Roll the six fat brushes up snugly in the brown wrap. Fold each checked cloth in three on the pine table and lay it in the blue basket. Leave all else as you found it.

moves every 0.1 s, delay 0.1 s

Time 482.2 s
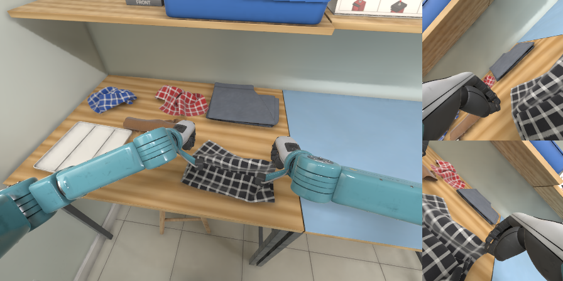C549 R553617333504597525515475596000t516541622i522556625m504555624e615573269 L488617348504597524480524405000t515458624i521448625m504450625e414591288 E509549

L504503507498505501500t500520501i501484501m500480501
L506504509497507501500i500484500m500485500
L507503511496509501500m500492499
L508504513496510502500
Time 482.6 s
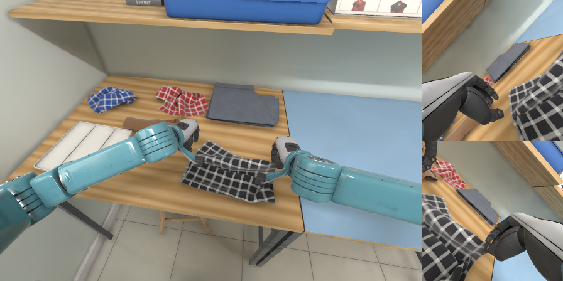C549 R553617333504597525515475596000t516541622i522556625m504555624e615573269 L491618351504598520472521406031t515477625i522431626m504430626e415589291 E509549

L508504513496509502500m500498500
L508505513496509501500
L508504513496510501500
L508504513496510502500
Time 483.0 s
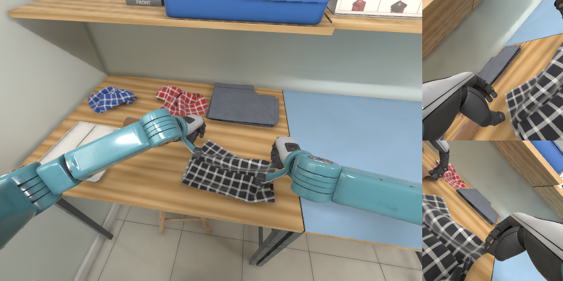C549 R553617333504597525515475596000t516541622i522556625m504555624e615573269 L494620356504599514458514410036t515479625i521428626m504428625e417586295 E509549

L508504513496510502500
L509505513496510501500
L508504513496509501500
L508505512496509502500
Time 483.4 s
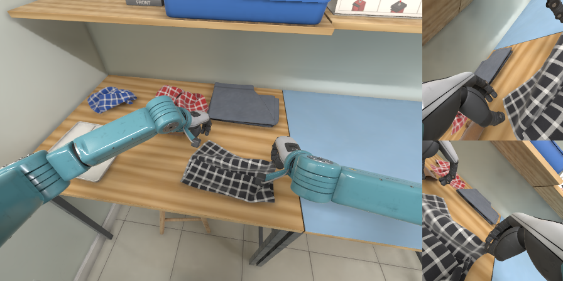C549 R553617333504597525515475596000t516541622i522556625m504555624e615573269 L498622362503600506444507417036t515479625i521428626m504428625e422582300 E509549

L507507511497509502500
L506510509497507501500
L503515506498504500500
L502517503
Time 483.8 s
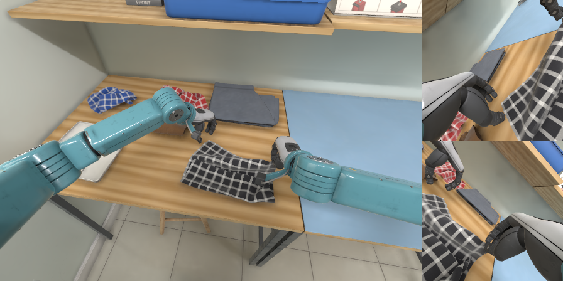C549 R553617333504597525515475596000t516541622i522556625m504555624e615573269 L500627366502600502436502423036t515479625i521428626m504428625e427581302 E509549

L501515500
L500510500
hold
hold
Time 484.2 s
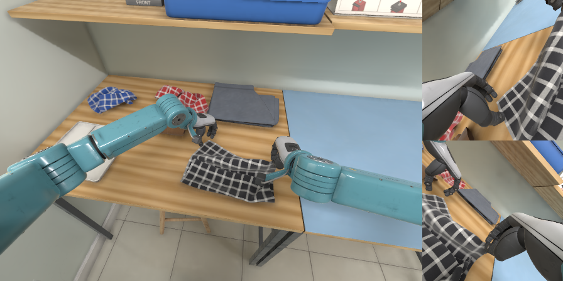C549 R553617333504597525515475596000t516541622i522556625m504555624e615573269 L500631366502600502436502424036t515479625i521428626m504428625e428583301 E509549

hold
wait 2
L500505500500501501500
L500510500
L500513499
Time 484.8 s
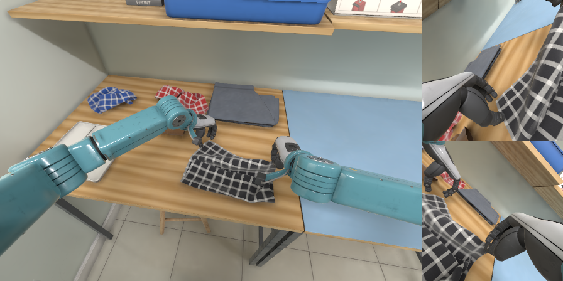C549 R553617333504597525515475596000t516541622i522556625m504555624e615573269 L500634366501600501435502424036t515479625i521428626m504428625e428583301 E509549

L500512499
L500507500
hold
hold
